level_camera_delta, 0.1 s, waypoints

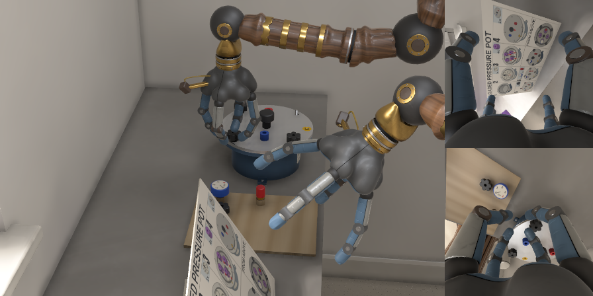R -2 913 1568, 0 100 1, 40 0 92, 44, tips 0 -31 179, 32 0 179, 0 32 179, -32 0 179. L 126 787 1076, -65 76 1, 45 36 82, 195, tips 0 110 179, 110 0 179, 0 -110 179, -110 0 179. Base. Camera 1078, -1 52 85, 100 2 0

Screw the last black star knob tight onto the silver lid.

R480550420499406499500t500499500i500500500m500500500r500500500 L499500500500500499500r500500500 B500500500
